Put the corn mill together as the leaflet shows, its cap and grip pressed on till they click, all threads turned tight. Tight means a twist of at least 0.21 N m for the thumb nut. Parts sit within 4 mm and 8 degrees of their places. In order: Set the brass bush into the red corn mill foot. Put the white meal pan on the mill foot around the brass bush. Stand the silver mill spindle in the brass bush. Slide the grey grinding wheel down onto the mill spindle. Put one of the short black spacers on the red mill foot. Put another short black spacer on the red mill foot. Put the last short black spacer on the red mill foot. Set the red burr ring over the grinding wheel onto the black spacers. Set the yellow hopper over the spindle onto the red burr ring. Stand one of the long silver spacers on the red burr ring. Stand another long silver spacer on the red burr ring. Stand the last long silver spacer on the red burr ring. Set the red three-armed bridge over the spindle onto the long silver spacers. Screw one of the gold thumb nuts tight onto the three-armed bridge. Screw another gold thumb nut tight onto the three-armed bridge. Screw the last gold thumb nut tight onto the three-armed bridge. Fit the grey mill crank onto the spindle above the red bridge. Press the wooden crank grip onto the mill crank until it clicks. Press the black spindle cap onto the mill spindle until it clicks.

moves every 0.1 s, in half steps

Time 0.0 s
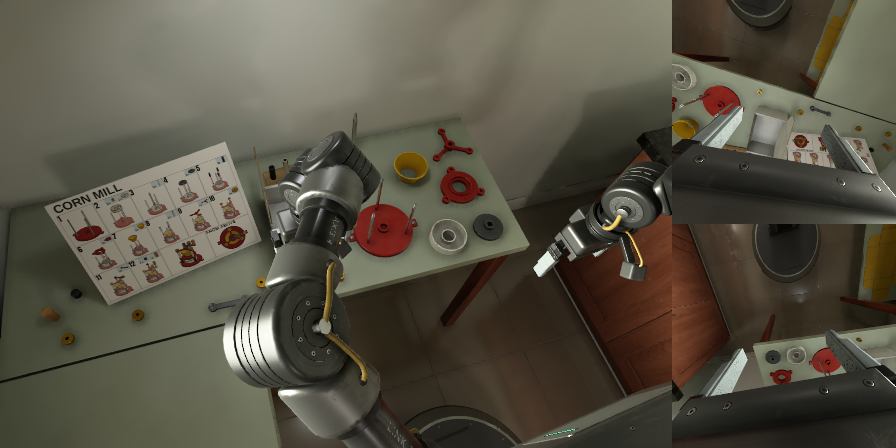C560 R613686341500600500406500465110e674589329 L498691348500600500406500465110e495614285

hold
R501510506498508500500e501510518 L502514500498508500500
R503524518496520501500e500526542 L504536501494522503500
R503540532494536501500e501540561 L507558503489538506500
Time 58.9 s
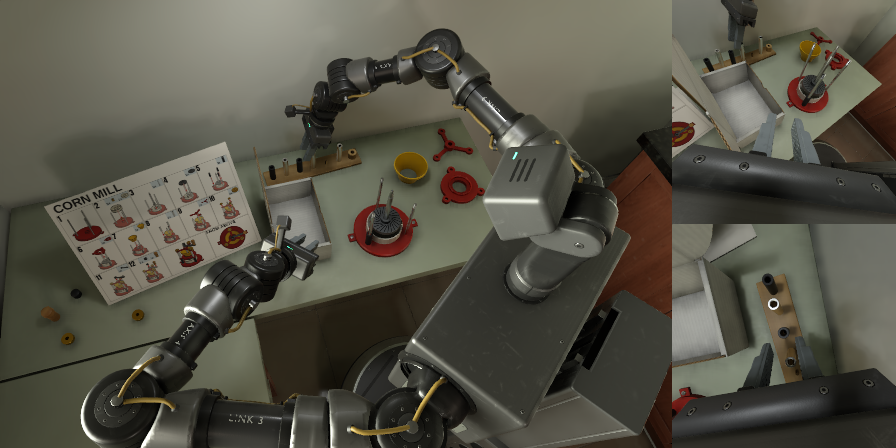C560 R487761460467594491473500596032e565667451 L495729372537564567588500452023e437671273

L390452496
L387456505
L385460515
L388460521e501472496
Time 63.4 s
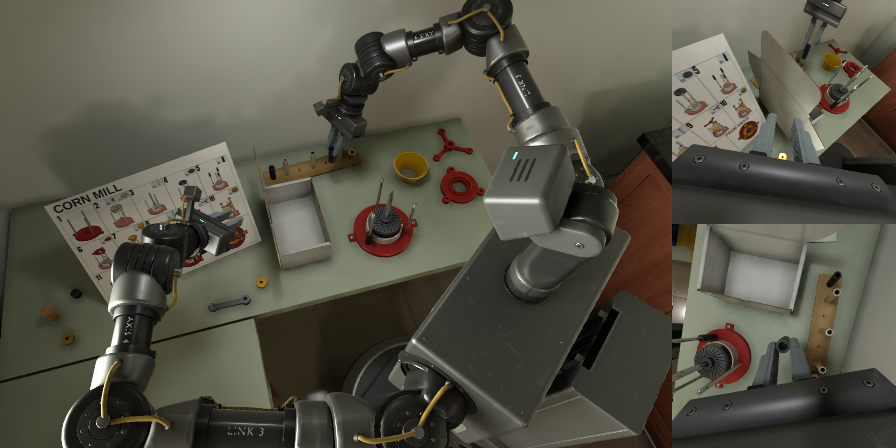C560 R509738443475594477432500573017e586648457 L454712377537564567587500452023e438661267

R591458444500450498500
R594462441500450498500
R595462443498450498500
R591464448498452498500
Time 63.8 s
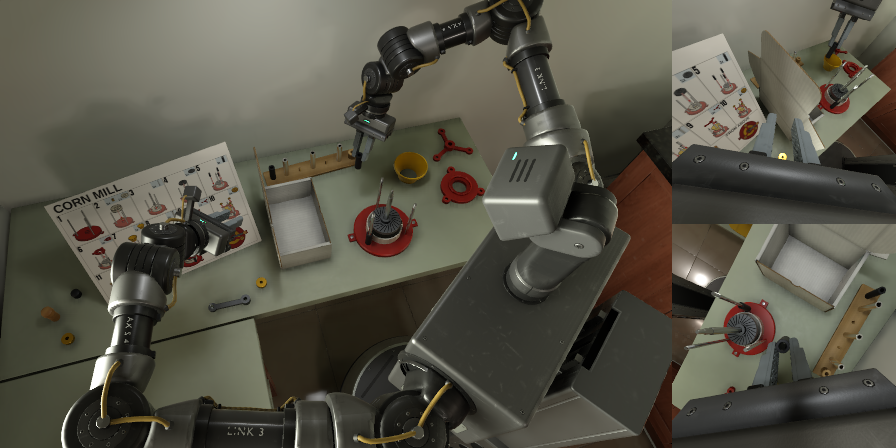C560 R526730432483594471412499548017e597642458 L454712377537564567587500452023e438660267

R577464458498460498500
R558470467500470498500
R537494478500480498500
R522516485500486500500e507520509
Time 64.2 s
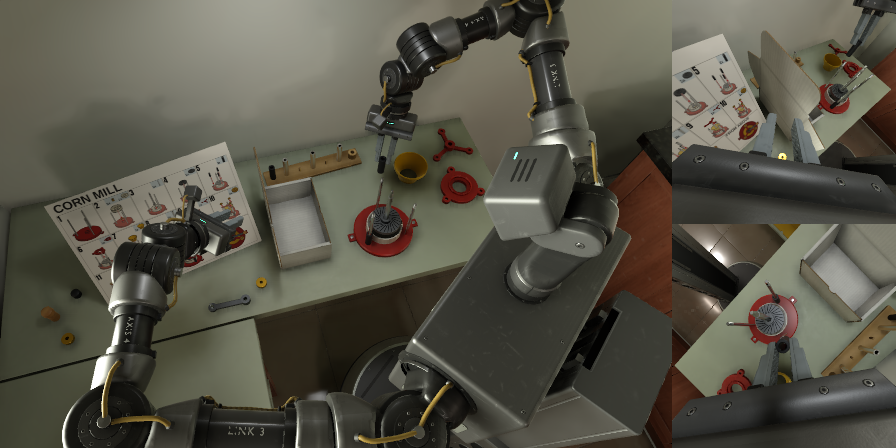C560 R538724426490594468404500529017e604638457 L454712377537564567587500452023e438660267

R511522492
R504512499
hold
hold
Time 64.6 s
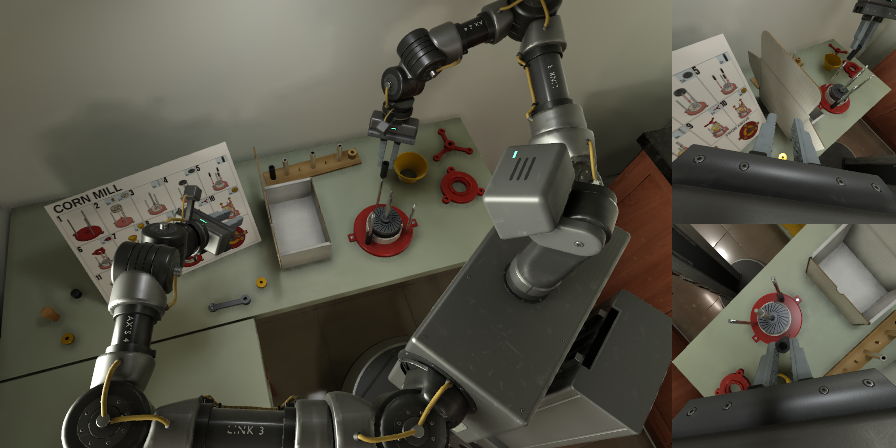C560 R540728425492594467403500524017e605641459 L454712377537564567588500452023e438660267

hold
hold
L500500500
hold
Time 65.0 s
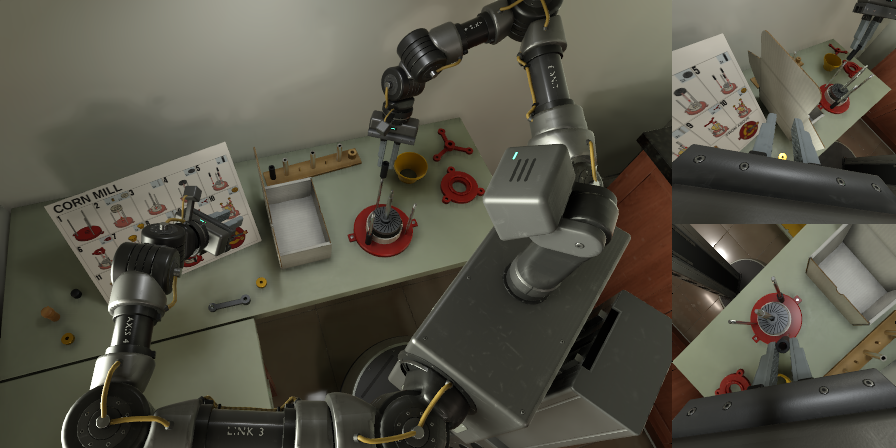C560 R540727425492594467403500525017e605641459 L454712377537564567588500452023e438660267

hold
hold
R500508500
R500520500
R500528500
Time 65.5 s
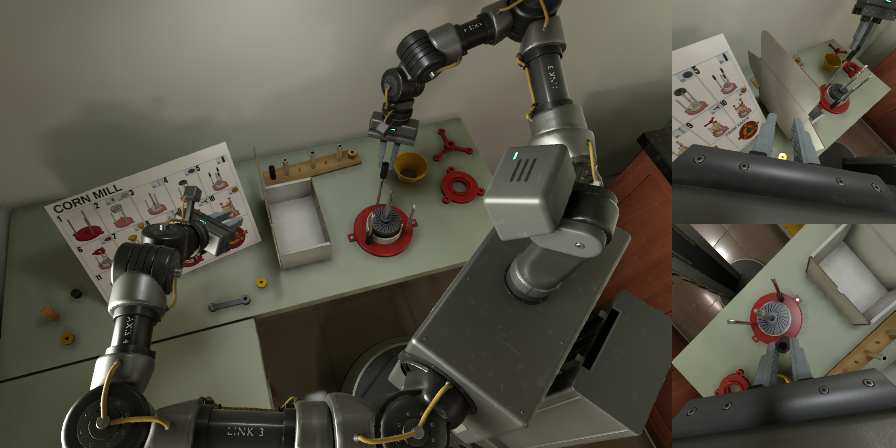C560 R540729425492594467403500524017e604642459 L454712377537564567588500452023e438660267

R498528500
R498536500
R500546500
R502552500
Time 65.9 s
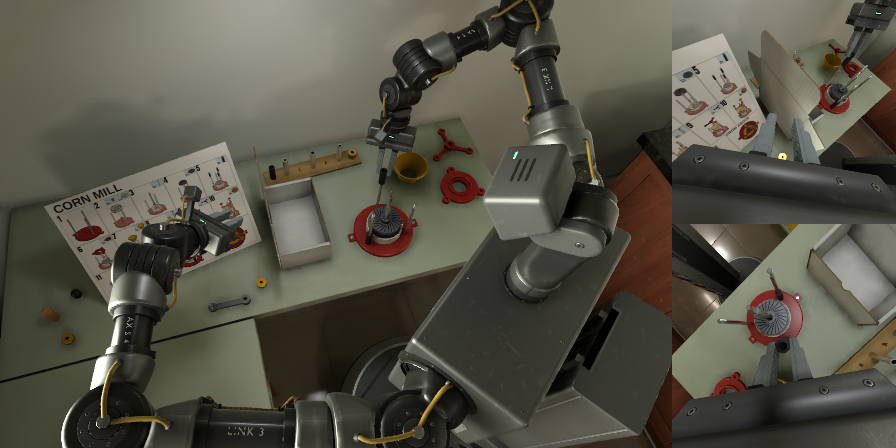C560 R540735425492594467403500524017e602646460 L454712377537564567588500452023e438660267

R500550500
R500548500
R500548500
R500548500
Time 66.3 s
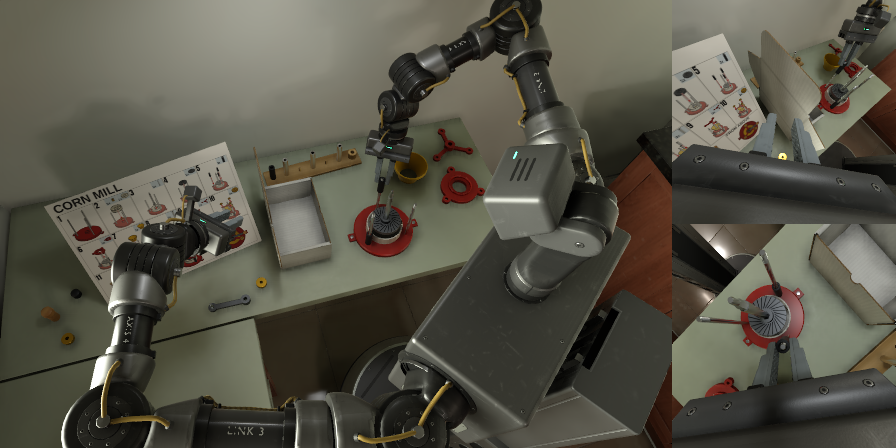C560 R540746425492594467403500524017e600652461 L454712377537564567588500452023e438660267

R500548500
R500550500
R502554500e495546507
R500560500
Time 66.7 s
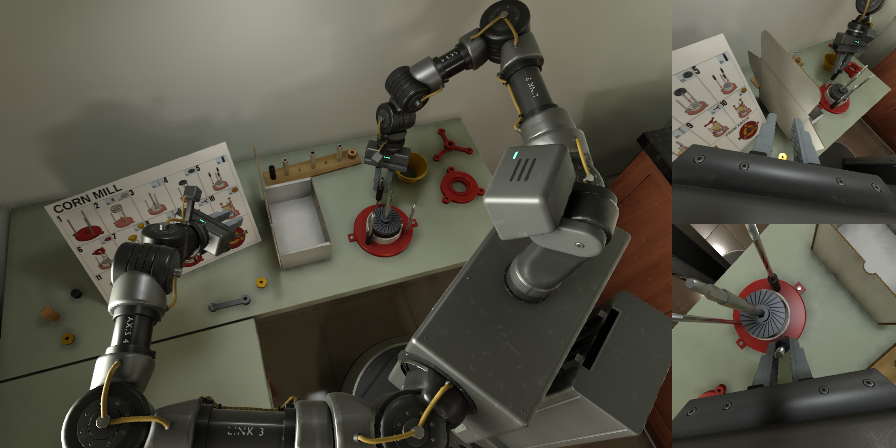C560 R540755425492594467403500524017e598659462 L454712377537564567588500452023e438660267

R500566502
R500566500500500500500
R500558500
R500536500
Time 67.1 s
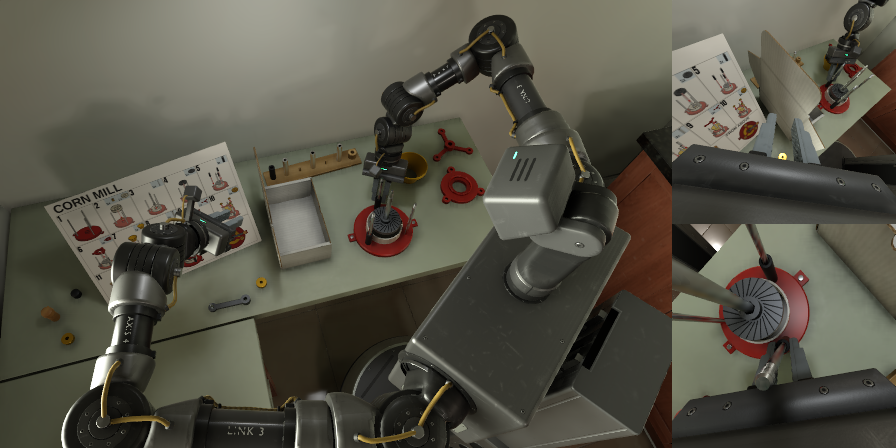C560 R540768425492594467403500524017e595668463 L454712377537564567588500452023e438660267

hold
R502502500
hold
hold
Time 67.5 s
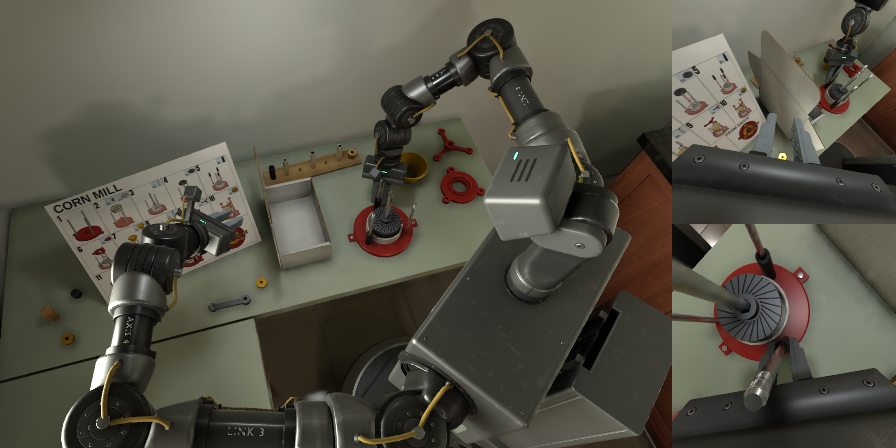C560 R540769425492594467403500524017e595669463 L454712377537564567588500452023e438660267

R502502500500500500510
R500496502500500500506
R503468508
R500434514
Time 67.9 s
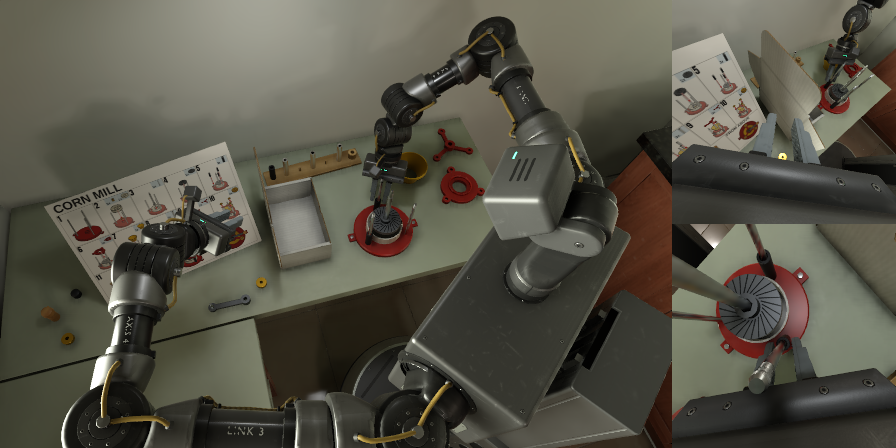C560 R540766426492594467403500524023e596668463 L454712377537564567588500452023e438660267

R493416523498506500500
R481420533496512501500
R464450546494520503500
R446478555492526503500
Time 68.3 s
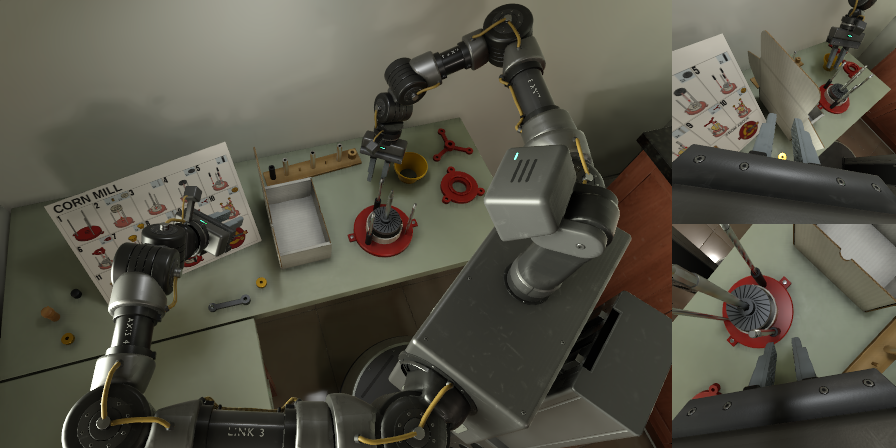C560 R537754431488593466405500531023e600661463 L454712377537564567588500452023e438660267

R424500560491538505500e482512499
R406504561489546508500e467520495
R392502559489552510500
R384500552487552510503
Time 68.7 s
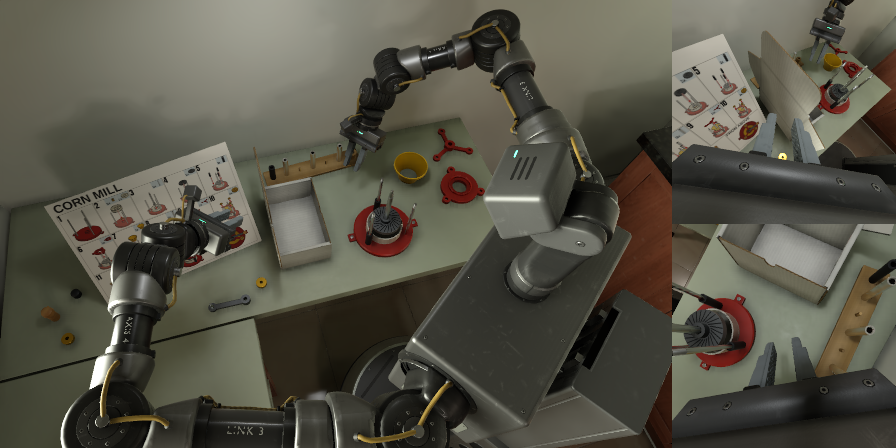C560 R517754444473589464420499560023e595664462 L454712377537564567588500452023e438660267

R380502546488554512500
R374502539490554512506
R373502531490554514500
R372500523492554513500
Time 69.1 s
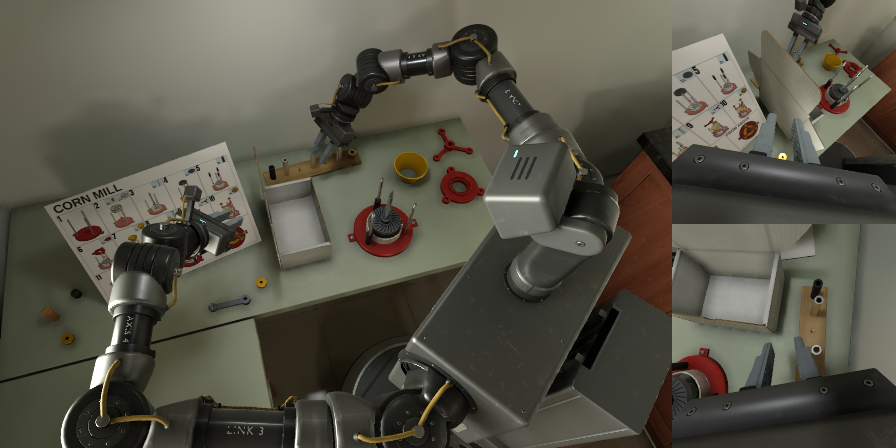C560 R494754452455584470445500584029e585671460 L454712377537564567588500452023e438660267

R379500514494548513500
R386502507496542511503
R404512504496532511500
R423526501497524509500
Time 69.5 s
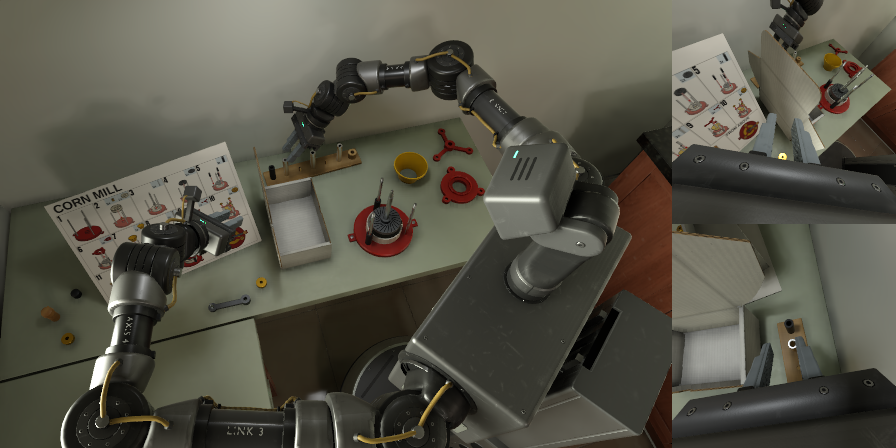C560 R474755453443580480468500595032e573678455 L454712377537564567588500452023e438660267

R449540500499514504500
R467544495500508502500
R483532496
hold
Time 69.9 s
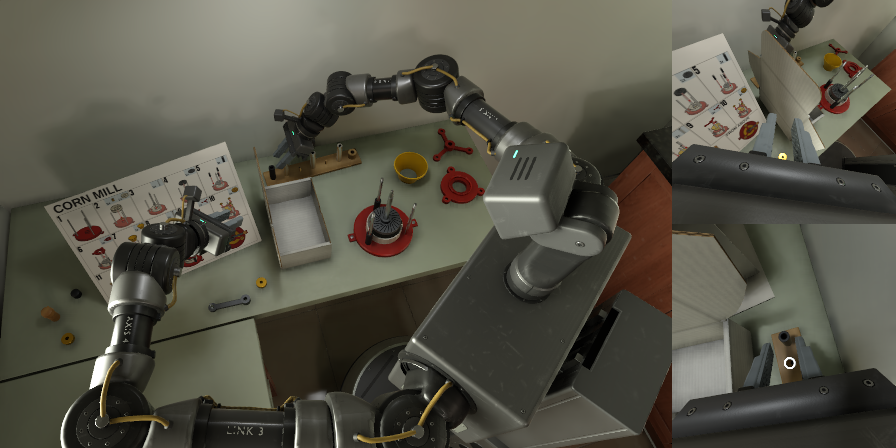C560 R467762453441579483473500596032e566684451 L454712377537564567588500452023e438660267

hold
hold
hold
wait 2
R493514497
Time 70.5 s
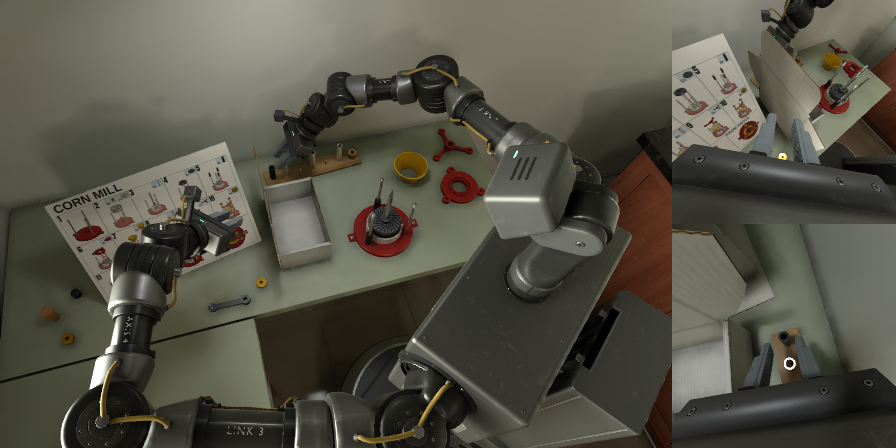C560 R467762453441579483473500596032e566685451 L454712377537564567588500452023e438660267

R485526494
R477532493
R475524494
R479522493
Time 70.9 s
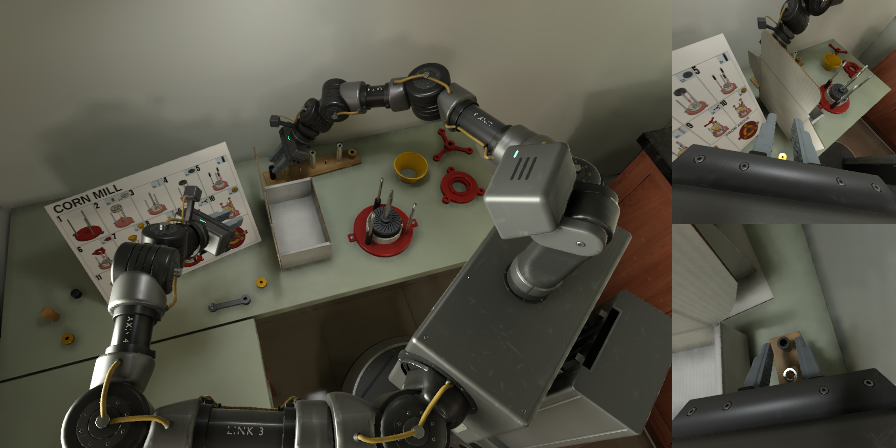C560 R464766452441579483473500596032e562688447 L454712377537564567588500452023e438660267

R487520494
R494512499
hold
hold
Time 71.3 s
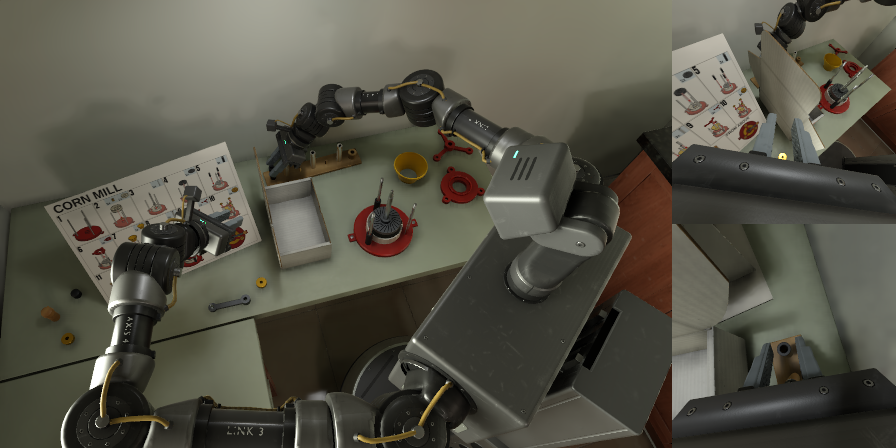C560 R462770451441579483473500596032e559690445 L454712377537564567588500452023e438660267

R500500500500500500476
hold
hold
hold
hold
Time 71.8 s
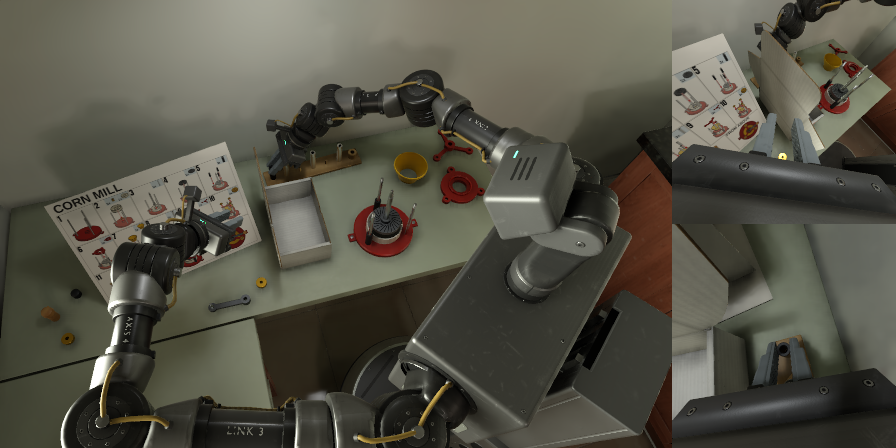C560 R462770451441579483473500596017e559690445 L454712377537564567588500452023e438660267

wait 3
R500484500
R500466500
R500446500
R501440496
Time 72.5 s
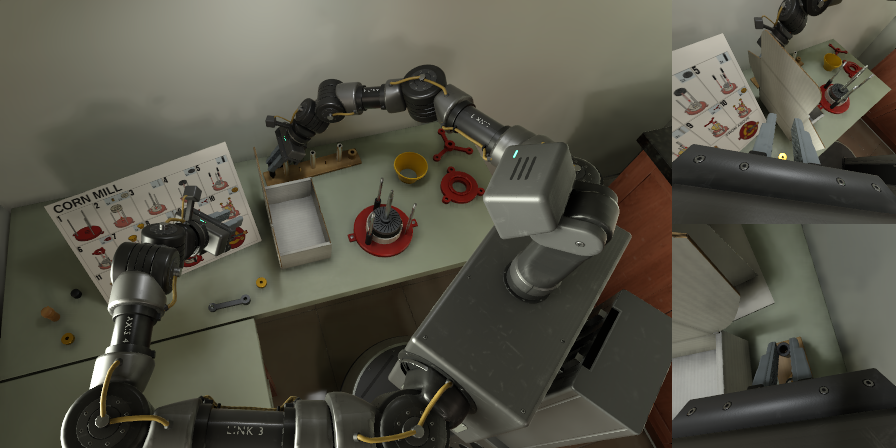C560 R462764451441579483473500596017e560687447 L454712377537564567588500452023e438660267

R508440485
R516442471500498500500
R524448456
R530454443
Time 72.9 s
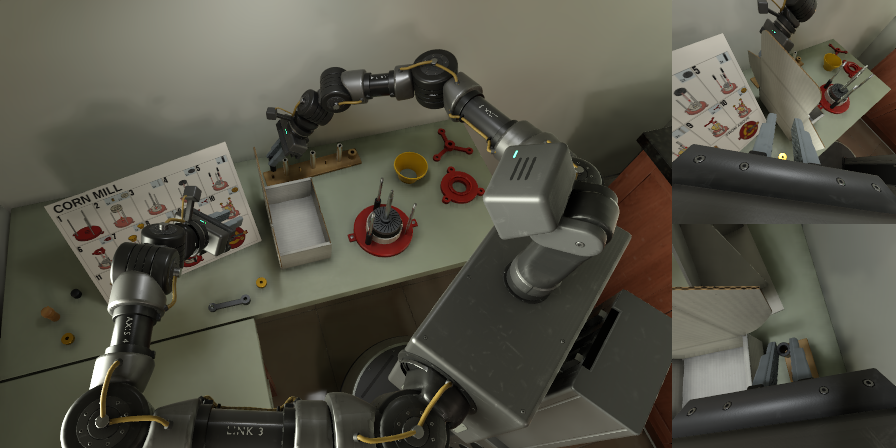C560 R464755448441579483472500596017e565680451 L454712377537564567587500452023e438660267

R536458430498496500500
R544462417
R547464408500496500500e531474518
R549466406500496500500e522472515
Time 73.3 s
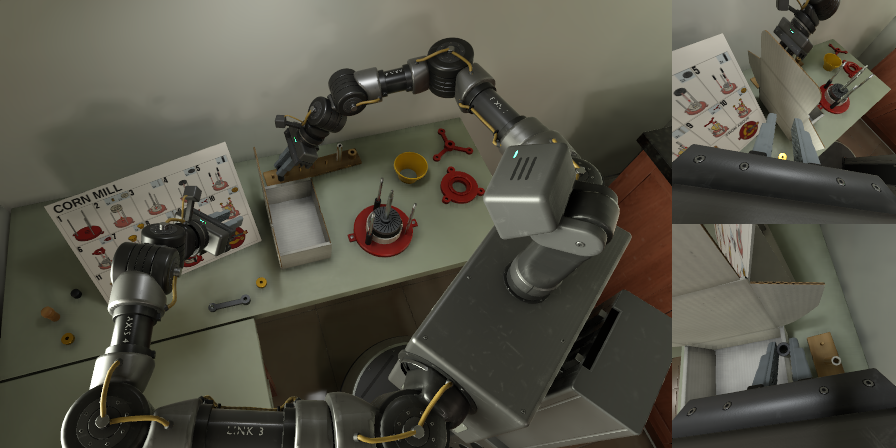C560 R472746432441579482471500596017e572675455 L454712377537564567587500452023e438660267

R550472403
R550474402498496498500
R552480401500494498500
R548484404
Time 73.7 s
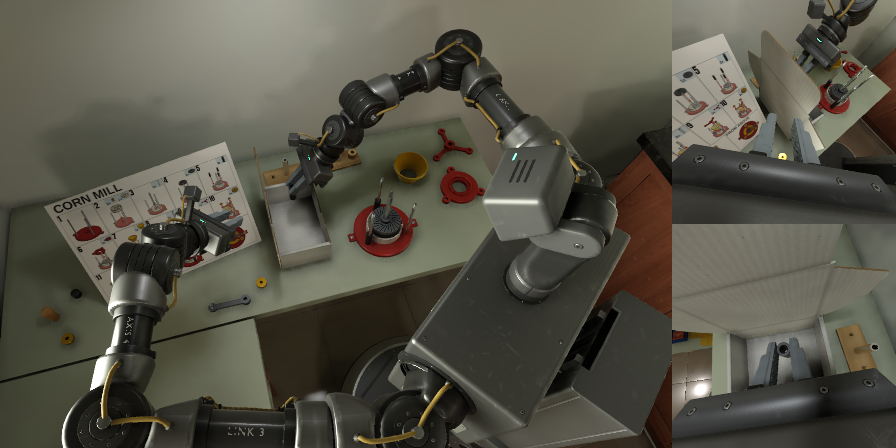C560 R480741415441579481469500595017e575672456 L454712377537564567588500452023e438661267

R542492419500496500500
R533496434
R525498452
R517500465500498500500
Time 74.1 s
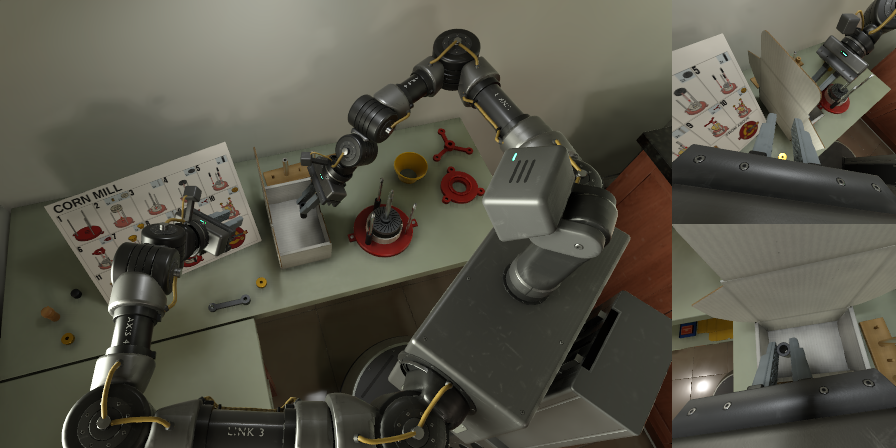C560 R488740400442579480467500594017e573671455 L454712377537564567588500452023e438661267

R509500480
hold
R502500500
hold
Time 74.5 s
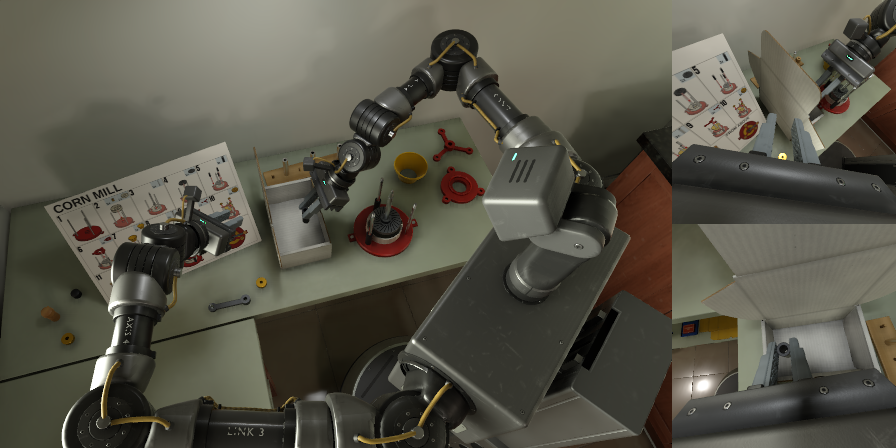C560 R489740397442579479466500594017e572671455 L454712377537564567588500452023e438661267

hold
R500496500e500492500 L500496500e500494500
R500486500e500482500 L500486500e500484500
R500470500e500468500 L500470500e500470500
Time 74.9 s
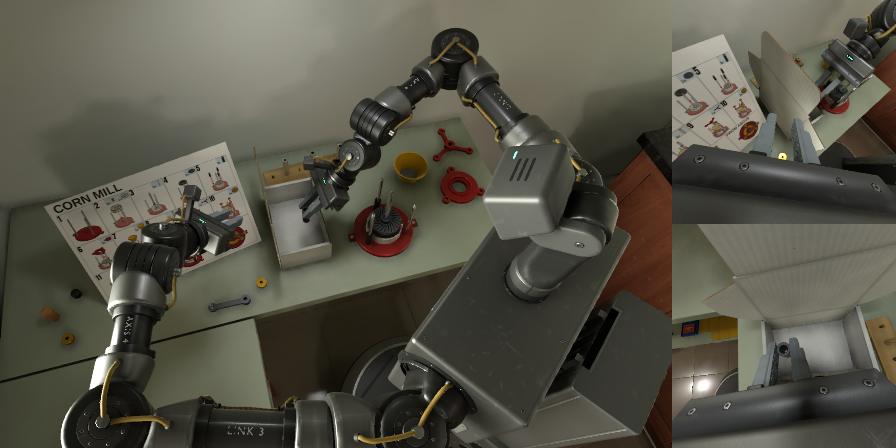C560 R490739397442579479466500594017e572670455 L454712377537564567588500452023e438659267

R500454500e500456500 L502454500e500458500
R502442500e500446500 L502442500e500448500
R502442500e500444500 L502442500e500446500
R500446500e500446500 L500446500e500448500
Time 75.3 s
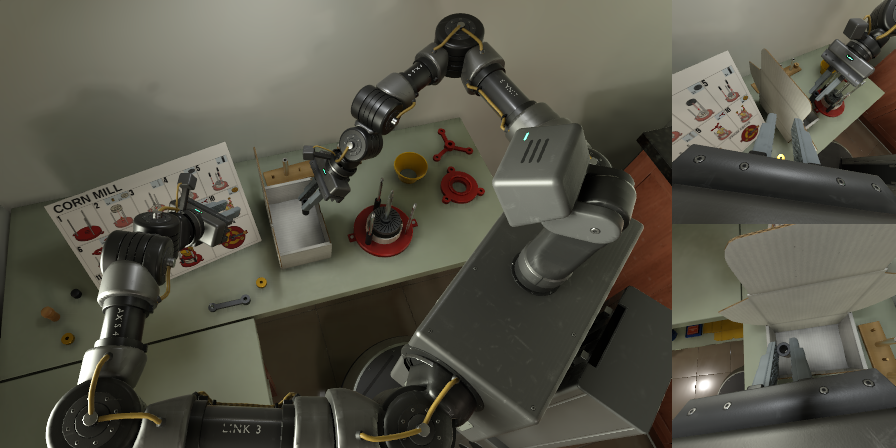C560 R490729397442579479466500594017e572660455 L454701377537564567588500452023e438650267

R500450500e500448500 L500450500e500450500
R500448500e500450500 L500450500e500450500
R500450500e500452500 L500452500e500450500
R500450500e500452500 L500450500e500450500
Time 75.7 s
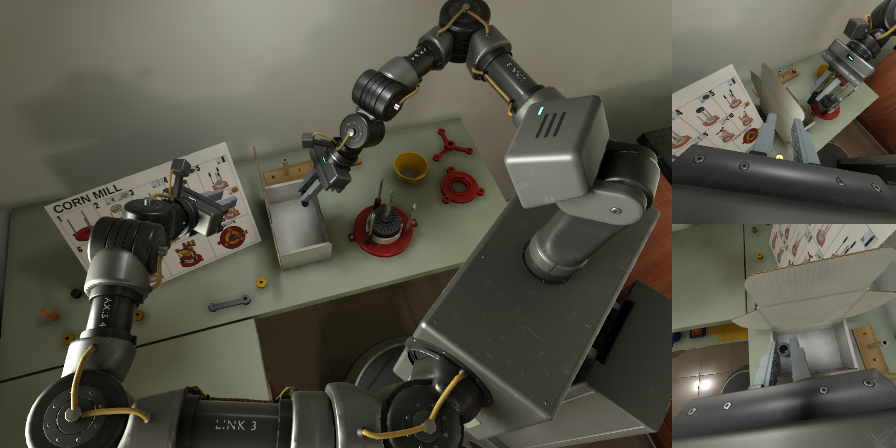C560 R490720397442579479466500594017e572650455 L454693377537564567588500452023e438641267

R500452500e500452500 L500452500e500452500
R500458500e500456500 L502458500e500456500
R500470500e500466500 L502470500e498462502
R500484500 L500484500
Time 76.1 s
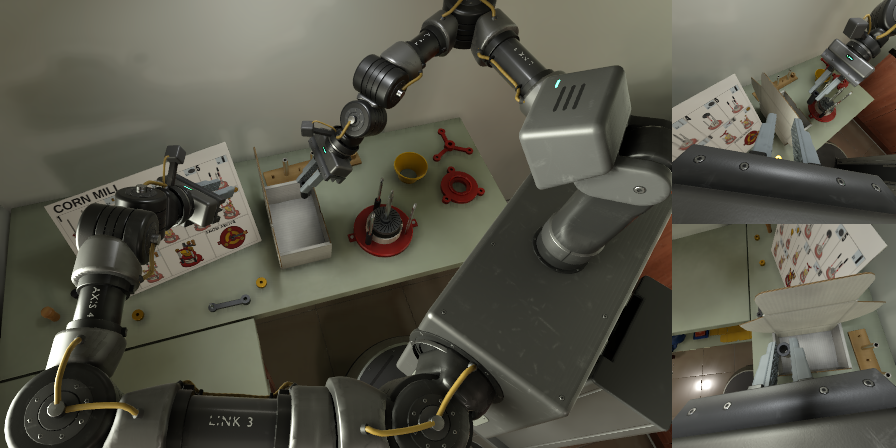C560 R490712397442579479466500594017e572642455 L454684377537564567588500452023e438632267

hold
hold
hold
hold
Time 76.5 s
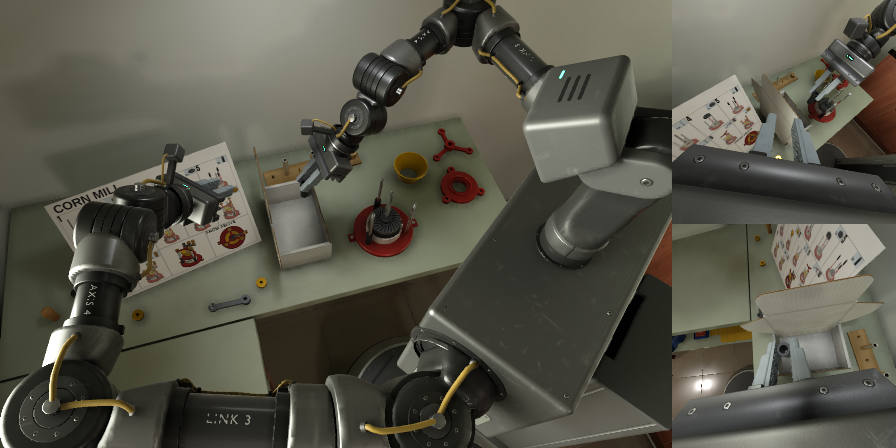C560 R490711397442579479466500594017e572641455 L454683377537564567587500452023e438631267

hold
B500500498
B500500490
L500498500 B500500478
L502498502 B500500464
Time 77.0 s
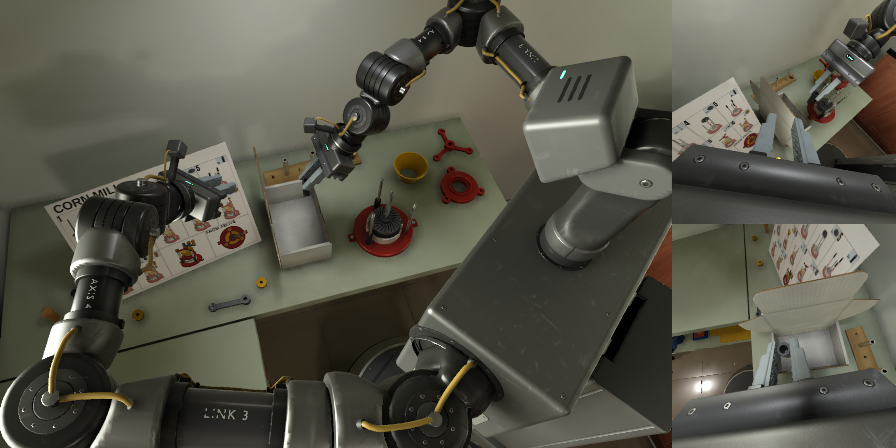C560 R491710399442579481468500595017e576641455 L455683379538564567587500450023e437631271

R505500503 L505498505 B500500453
B500500443
R505498503 L505500503500502500500 B500500435
L502500502 B500500428
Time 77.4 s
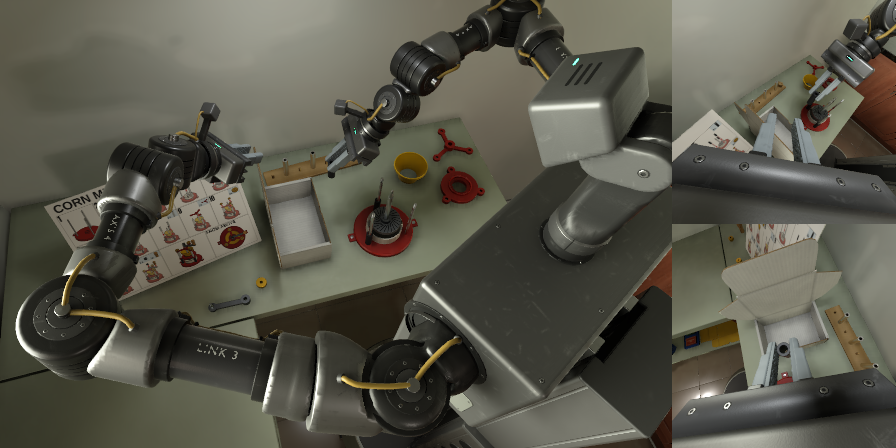C560 R508711414439579490484500599017e599641455 L469683400549564559577500436023e433631295

B500500422
R502500500 B500500420
B500500418
B500500421
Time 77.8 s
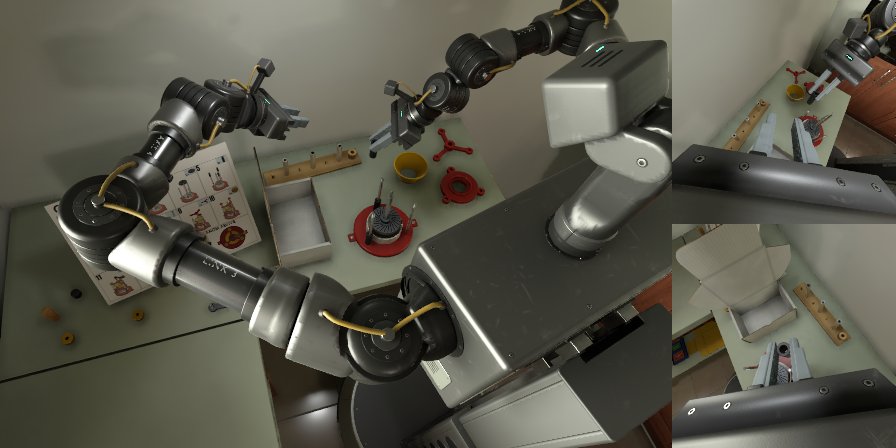C560 R534710429439579504507500600017e633641448 L493683425562564546560500420023e434631330

B500500423
B500500427
B500500434
B500500445
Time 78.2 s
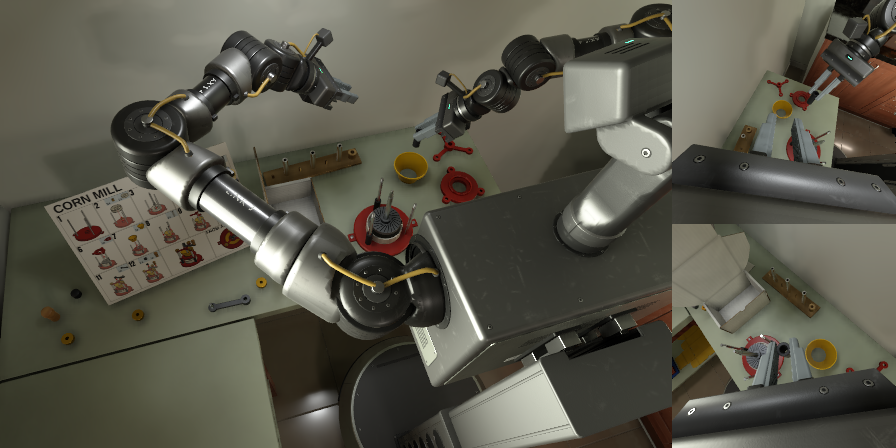C560 R558710436440579516525500597017e661641436 L517683440569564534544500410023e442631362

B500500455
R496498499 B500500466
L495498497 B500500478
B499500492
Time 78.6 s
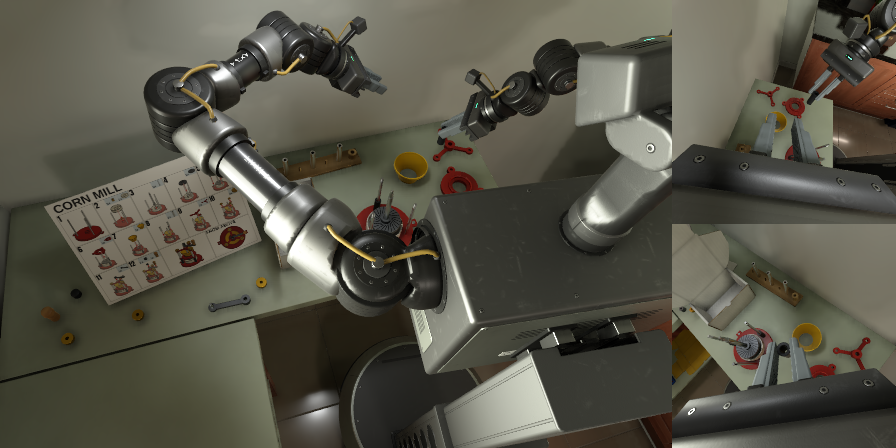C560 R574710439443579523537500593017e674641427 L534683448573564525532500405023e448631377

R496500499 L493500497500498500500 B492500509
B481499528
R495498493 L495498493 B472499541
B470499542
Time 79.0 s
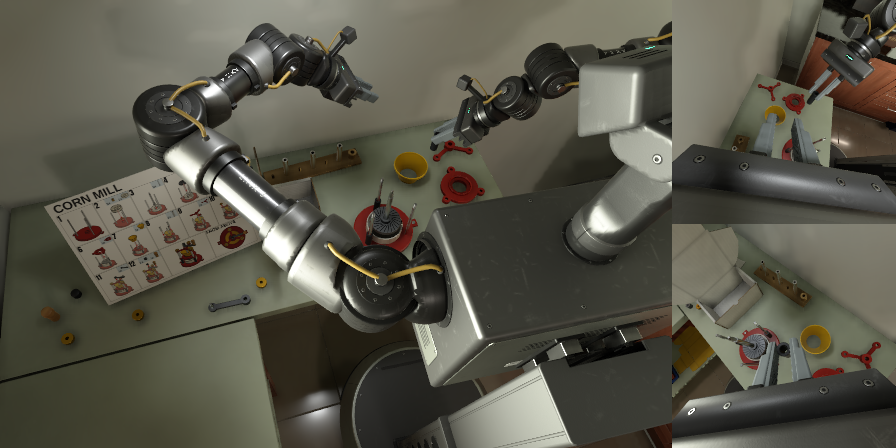C560 R567711433441579519531500595017e667641426 L526684439571564529539499408023e445631361

B479499528
hold
R506506515 L507506517
hold
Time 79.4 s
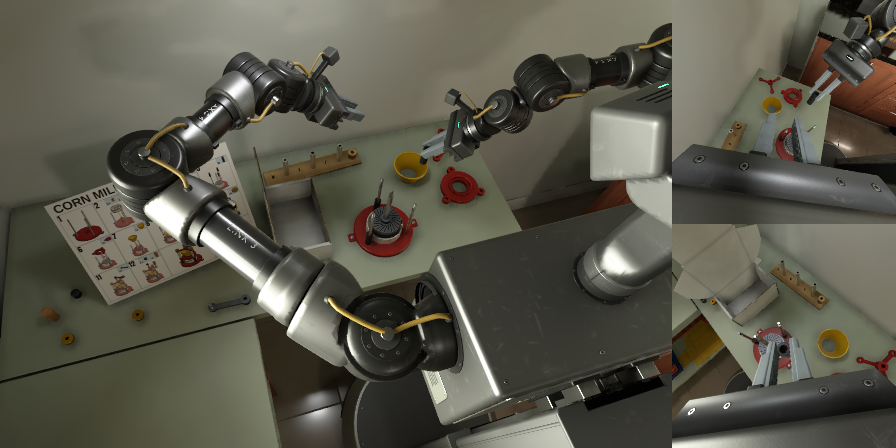C560 R561710423441579517527499596017e662641425 L521682427569564534544500410023e444631348

hold
R499496492500500500500
hold
hold
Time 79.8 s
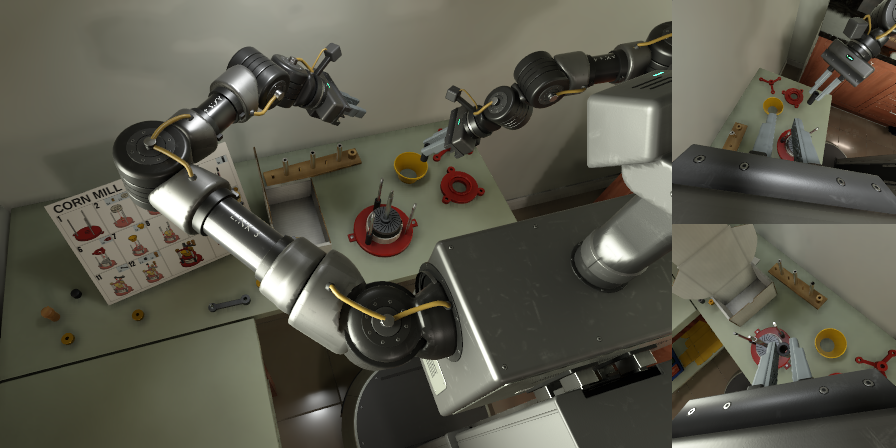C560 R562710425441579516527500596017e662641425 L521683430569564533543500410023e444631349

hold
hold
hold
R500498498
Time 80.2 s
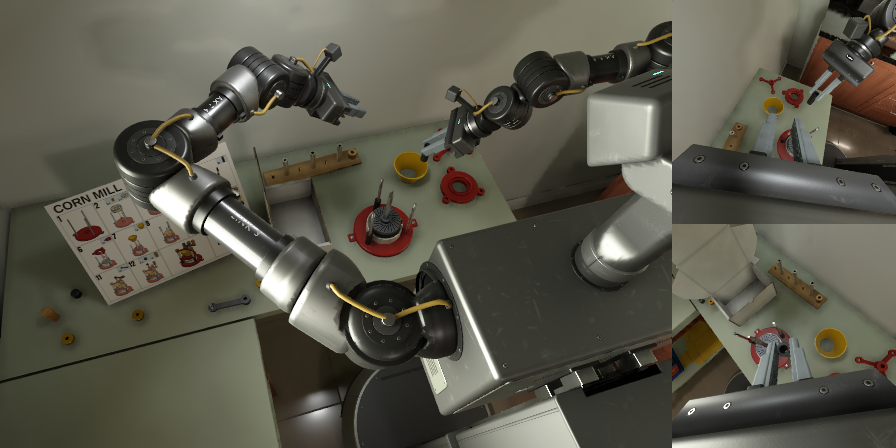C560 R562711426441579516527500596017e662641425 L521683430569564533543500410023e444631349

R498502488
R497516478
R495530466500498500500
R493534456
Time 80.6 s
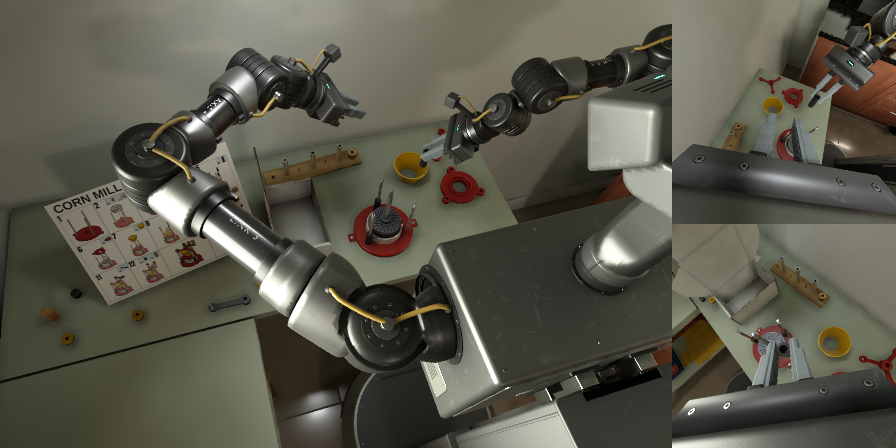C560 R561713422441579517527500596017e661644425 L521683429569564533543500410023e444631349

R492530445
R490524435500498500500
R489520437
R490526447500496500500
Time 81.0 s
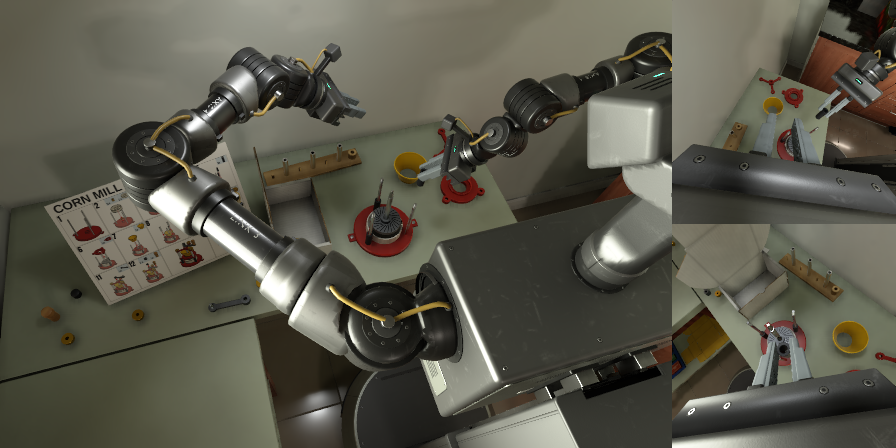C560 R559718411440579516526500597017e656648425 L521683429569564533543500410023e444631349

R494534462
R499544478
R500540490
R501526496
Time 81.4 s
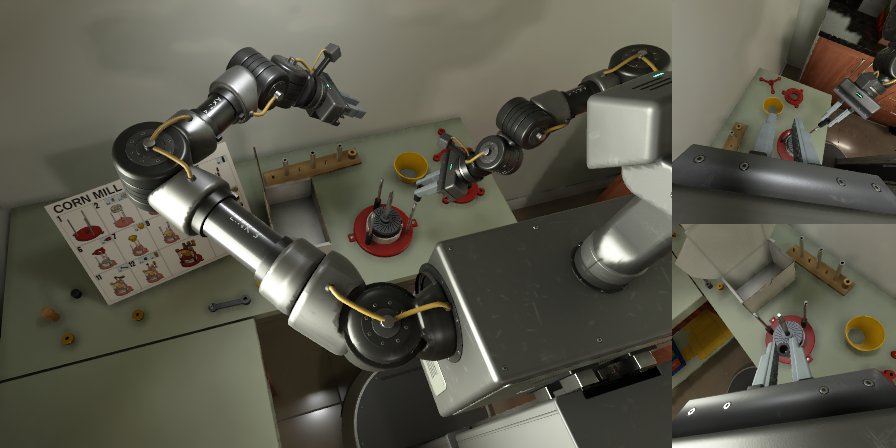C560 R558726406440579515524500597017e654655425 L521683429569564533543500410023e444631349

R500508498
hold
hold
hold
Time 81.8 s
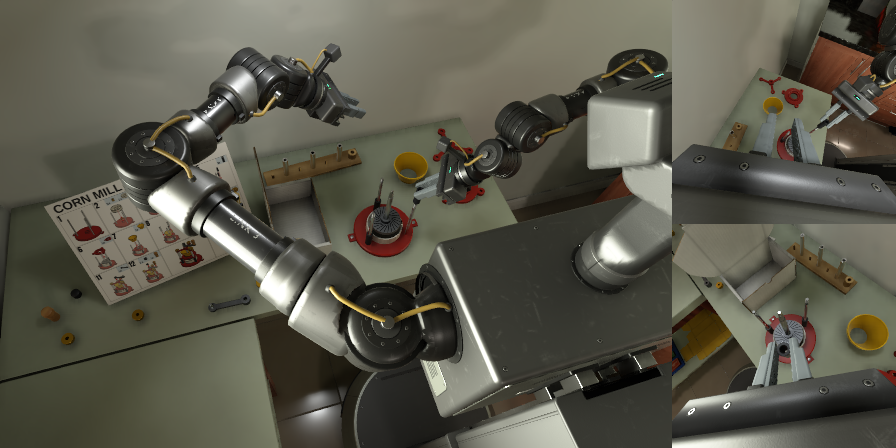C560 R558727405440579515524500597017e654656425 L521683429569564533543500410023e444631349

hold
hold
R500506500
R500512500
R500514500e500504500
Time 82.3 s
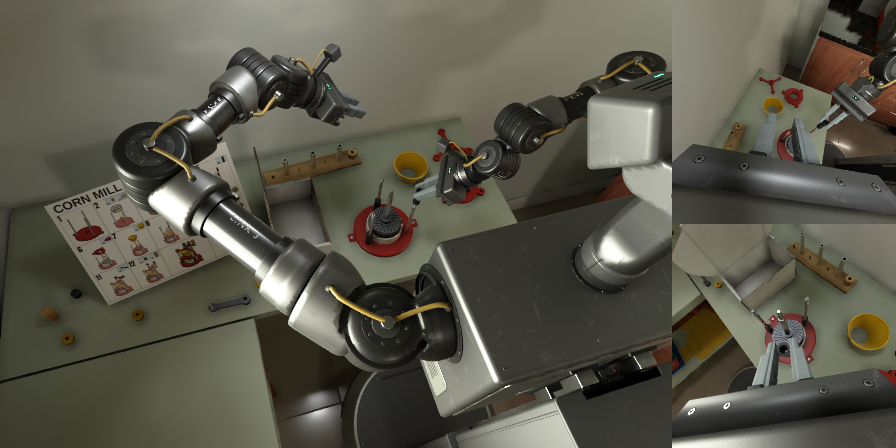C560 R558728405440579515524500597017e654657424 L521683429569564533543500410023e444631349

R500508502e500500500
R500504500
R500504500
R500508498
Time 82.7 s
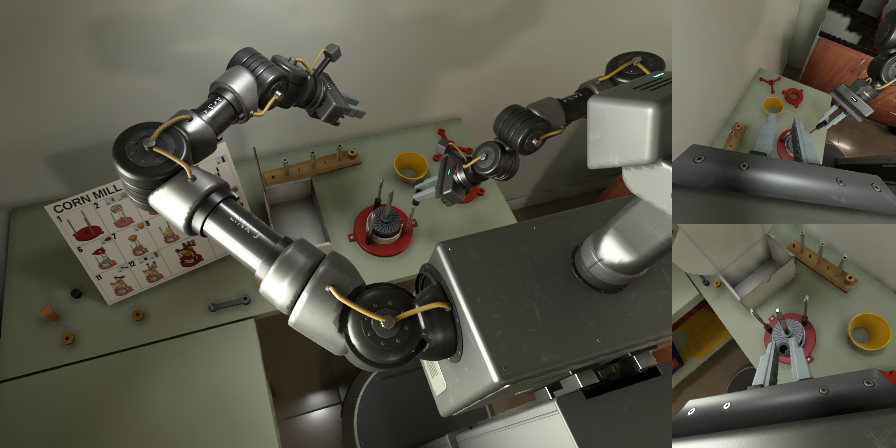C560 R558729406440579515524500597017e654658424 L521683429569564533543500410023e444631349

R500510500
hold
R500504500
hold
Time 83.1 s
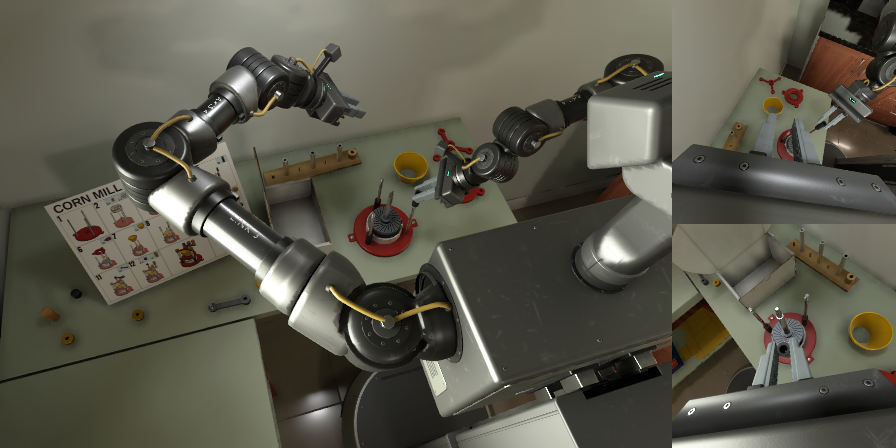C560 R558731405440579515524500597017e654659424 L521683429569564533543500410023e444631349

hold
hold
R500526500
R500552500
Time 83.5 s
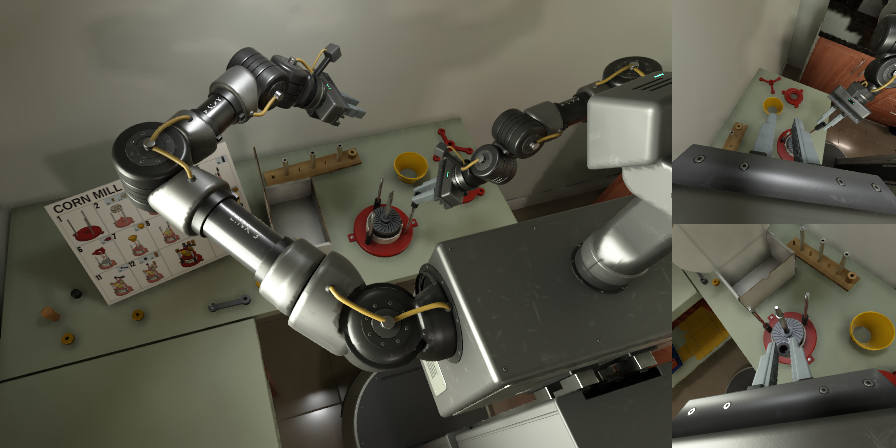C560 R558734405440579515524500597017e654660424 L521683429569564533543500410023e444631349

R502568500
R502566500
R502558500
R500552500
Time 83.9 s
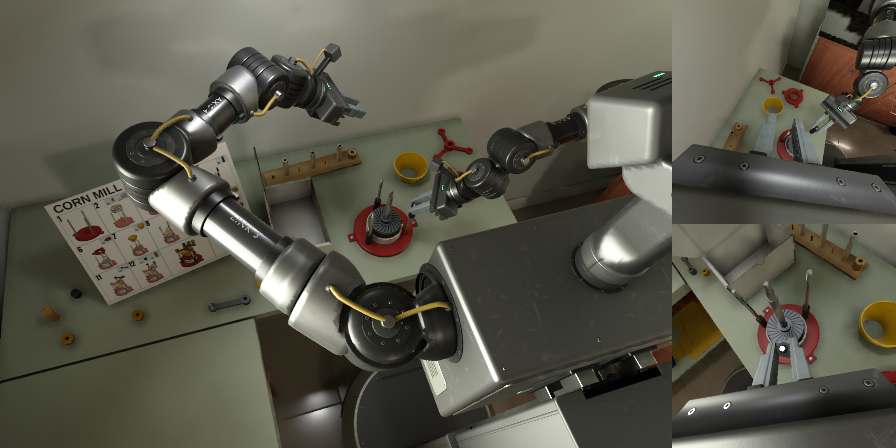C560 R558746405440579515524500597017e656672421 L521683429569564533543500410023e444631349

R500544500
R500542500
R502544500
R502544500e499524490
